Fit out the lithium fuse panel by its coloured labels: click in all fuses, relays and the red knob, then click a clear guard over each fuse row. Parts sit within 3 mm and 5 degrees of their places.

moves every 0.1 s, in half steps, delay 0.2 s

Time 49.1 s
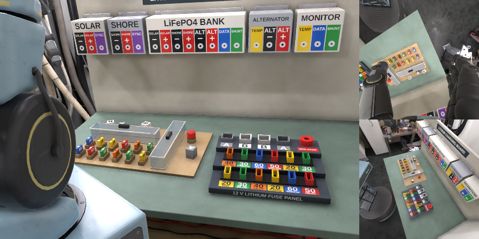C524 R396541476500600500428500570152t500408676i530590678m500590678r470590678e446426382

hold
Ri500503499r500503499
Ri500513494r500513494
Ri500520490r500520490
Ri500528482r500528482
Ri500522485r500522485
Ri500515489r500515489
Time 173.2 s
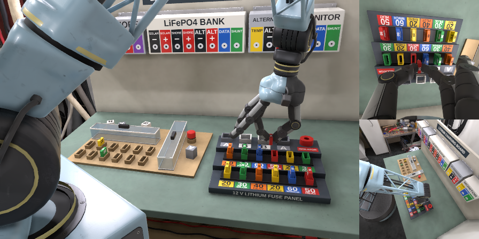C524 R559599443488599503403488523001t500487674i530603673m500512677r470594676e526453366

R519518496
R513518498
R504518499500498500500
R500520500
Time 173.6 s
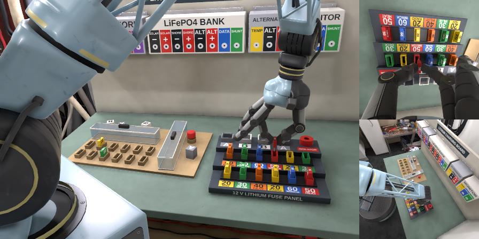C524 R562602442487599503404487523001t500487674i530603673m500512677r470594676e529455366

R500520500
R498520501
R500522500
R500526500
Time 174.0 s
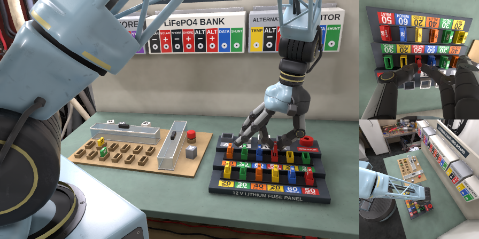C524 R562605442487599503403487522001t500487674i530603673m500512677r470594676e531457367

R498532501
R497536500
R498532501t500533480m500449462
R498526501
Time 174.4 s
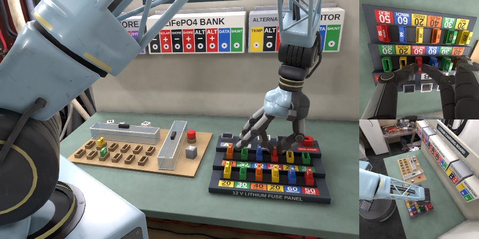C524 R562609442487599503403487522001t500488674i530603673m500512677r470594676e532459368

R498516501
R498504501
R498500501
R498498501
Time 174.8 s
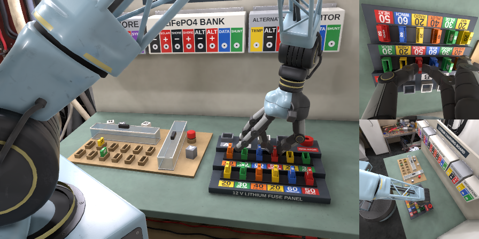C524 R562609442487599503403487522001t500489673i530603673m500513677r470594676e532459368

R498498501
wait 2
Rt500518491i500503498m500471485
Rt500501500i500501500m500499500
Rt500499500m500500501
Rm500500499
Rt500500499m500500499
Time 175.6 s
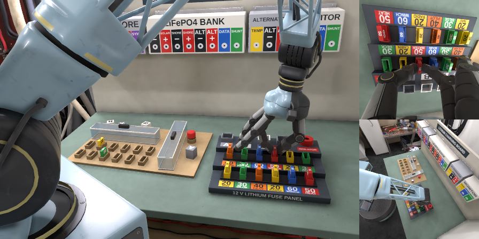C524 R562608442487599503403487522003t500487674i530602674m500513677r470594676e532459368

Rt500499499m500500499r500502499
Rt500498500i500501499m500502500r500504498
Rt500498500
Rt500498500i500501500
Ri500499501
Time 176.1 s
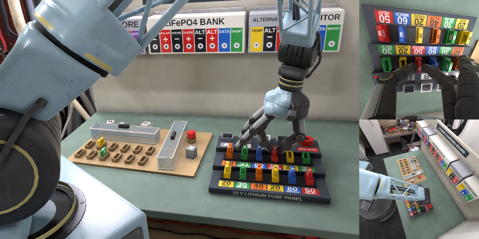C524 R562608442487599503403487522008t500484674i530603673m500515677r470596675e532459368

R500492500i500501500r500504498
R500478500t500498501i500512492m500501500r500513493
R490466503t500498501i500514490r500515491
R470460510t500497501i500511492m500502500r500519488
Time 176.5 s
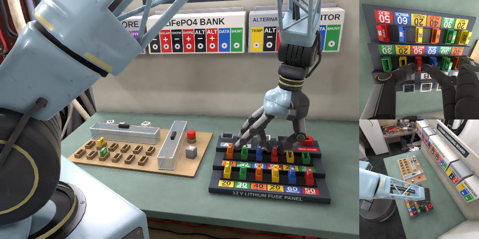C524 R562606442487599503403487522011t500482674i530606671m500517678r470602672e531458367

R440466520t500498501i500507494r500515489
R412478529499502498500i500507494r500511492
R393492534i500507494r500506495
R386496538499502498500i500506495
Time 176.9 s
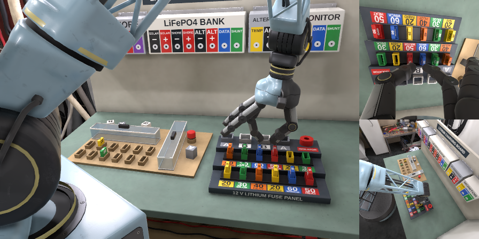C524 R554600445487599503403487522015t500480675i530617663m500518678r470620661e527453367

R386498538
R385500537r500501499
R387500536500502500500
R387500536499502498500
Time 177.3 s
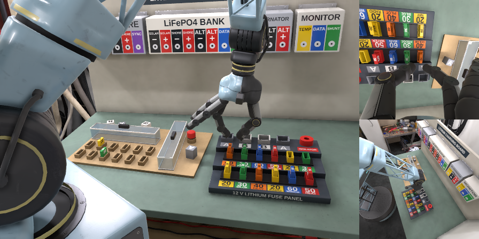C524 R528600454489599503404488524016t500480676i530625657m500519678r470624657e514447376

R385498537
R386498538
R387500536500502500500
R387500536
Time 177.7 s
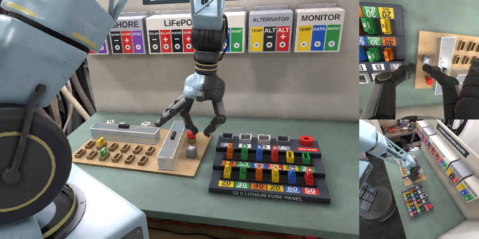C524 R507599460490599502404490525016t500480676i530625657m500519678r470624657e506444383

R385500537500502497500
R386500538
R385500537
R388500537500500500500
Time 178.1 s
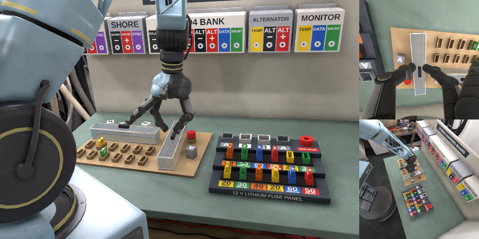C524 R484600468491600502404491526016t500480676i530625657m500519678r470624657e495443391

R387498536
R385498537500502500500
R386500538499502498500e430506540
R386502538
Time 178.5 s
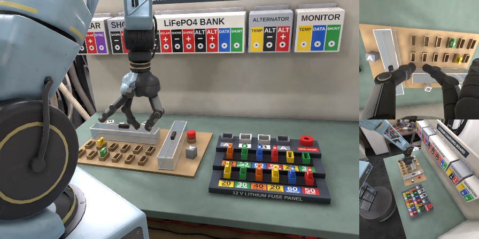C524 R461600476492600502404492527016t500480676i530625657m500519678r470624657e483443400

R387508536500500497500
R389516536
R403530531
R425542524500502500500
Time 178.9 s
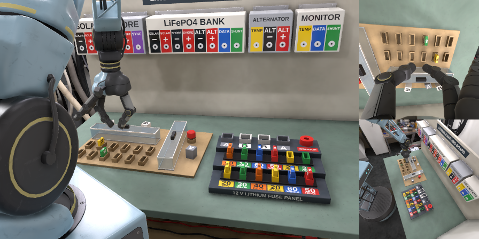C524 R438601483494600501404494528016t500480676i530625657m500519678r470624657e469445408

R454544515
R478536507
R494524502
hold
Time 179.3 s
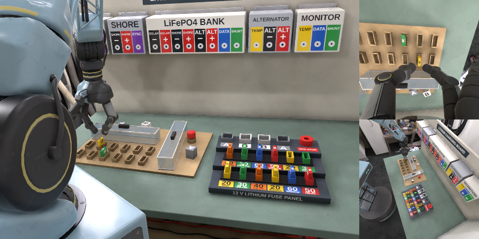C524 R424609488494600501404494529016t500480676i530625657m500519678r470624657e459452418

hold
R500498500
hold
R500502500
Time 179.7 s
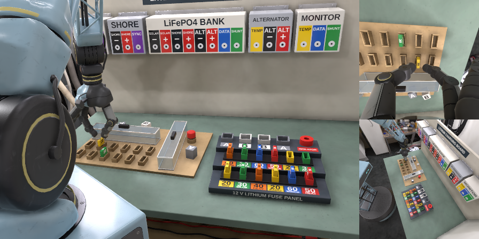C524 R424611488494600501404494529016t500480676i530625657m500519678r470624657e458453420

R500510500
R502518499
R502522499
R500520500
R500516500
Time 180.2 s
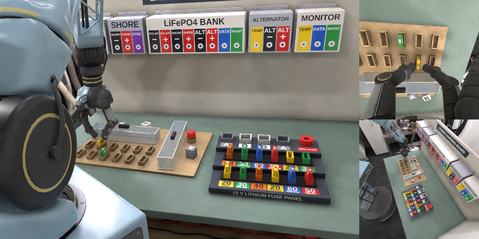C524 R424613488494600501404494529016t500480676i530625657m500519678r470624657e458454421

R500512500
hold
hold
Rt500501500m500499500
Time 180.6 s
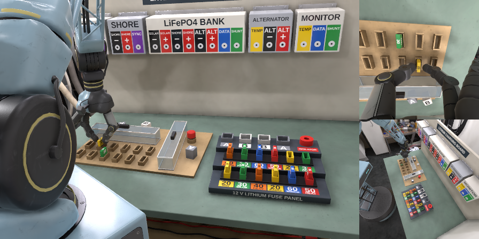C524 R424616488494600501404494529016t500480676i530625657m500519678r470624657e458456423

R500500500t500505500m500496500
hold
Rt500505500m500496500
Rt500505500m500496500
Rt500505500m500496500
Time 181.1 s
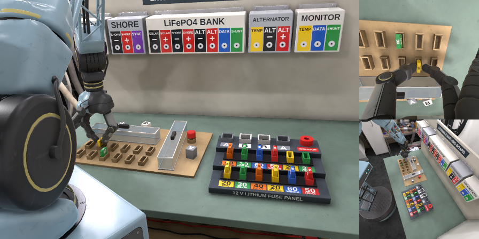C524 R424616488494600501404494529010t500483676i530625657m500516678r470624657e458457423

Rt500506497m500491496r500499501
Rt500519490i500496503m500470484r500495504
Rt500531481i500493506m500453468r500493506
Rt500534478i500492507m500450463r500492506
